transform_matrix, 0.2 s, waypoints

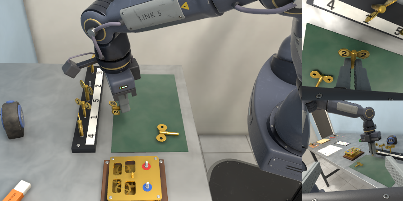R 272 -74 240, 29 96 -7, 94 -29 -16, 110. L 471 280 54, -8 -13 -99, 61 -79 5, 6. Base. Camera 265 748 510, 22 -72 -65, -94 -33 5
right matrix: 0.175 0.942 0.287 0.272 0.020 -0.295 0.955 -0.074 0.984 -0.162 -0.071 0.240; gripper: 0.110
left matrix: 0.786 0.613 -0.084 0.471 0.602 -0.789 -0.126 0.280 -0.143 0.049 -0.988 0.054; gripper: 0.006
base: 0.000 0.000 0.000

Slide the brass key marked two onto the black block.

right matrix: 0.174 0.942 0.287 0.272 0.020 -0.295 0.955 -0.074 0.984 -0.161 -0.070 0.240
left matrix: 0.810 0.584 0.053 0.486 0.586 -0.809 -0.036 0.270 0.022 0.061 -0.998 0.060; gripper: 0.000
base: 0.001 0.000 0.000
